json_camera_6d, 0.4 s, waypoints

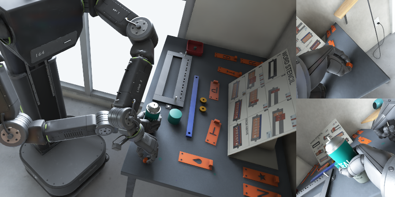R 28 63 930, 62 -39 68, 75 54 -38, 20, tips 13 22 103, 18 57 104, 4 53 104, -10 59 101, -23 68 91. L -8 211 845, -12 68 73, -96 -25 8, 6, tips 13 -29 104, 20 -51 105, 4 -46 105, -8 -34 48, -18 -34 44. Base. Camera 776, 12 -68 -73
{"right": {"position": [0.028, 0.063, 0.930], "rotation": [0.218, -0.745, -0.630, 0.750, 0.541, -0.380], "gripper": 0.020, "thumb": [0.013, 0.022, 0.103], "index": [0.018, 0.057, 0.104], "middle": [0.004, 0.053, 0.104], "ring": [-0.010, 0.059, 0.101], "little": [-0.023, 0.068, 0.091]}, "left": {"position": [-0.008, 0.211, 0.845], "rotation": [-0.236, 0.692, -0.682, -0.965, -0.251, 0.078], "gripper": 0.006, "thumb": [0.013, -0.029, 0.104], "index": [0.020, -0.051, 0.105], "middle": [0.004, -0.046, 0.105], "ring": [-0.008, -0.034, 0.048], "little": [-0.018, -0.034, 0.044]}, "base": [0.000, 0.000, 0.000]}

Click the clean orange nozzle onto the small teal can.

{"right": {"position": [0.028, 0.064, 0.931], "rotation": [0.221, -0.746, -0.628, 0.750, 0.542, -0.380], "gripper": 0.005, "thumb": [0.014, 0.049, 0.094], "index": [0.017, 0.042, 0.100], "middle": [0.004, 0.050, 0.103], "ring": [-0.010, 0.054, 0.100], "little": [-0.023, 0.065, 0.091]}, "left": {"position": [0.000, 0.163, 0.804], "rotation": [-0.279, 0.680, -0.678, -0.953, -0.282, 0.108], "gripper": 0.000, "thumb": [0.014, -0.045, 0.098], "index": [0.018, -0.040, 0.101], "middle": [0.004, -0.039, 0.102], "ring": [-0.008, -0.035, 0.047], "little": [-0.018, -0.034, 0.043]}, "base": [0.000, 0.000, 0.000]}
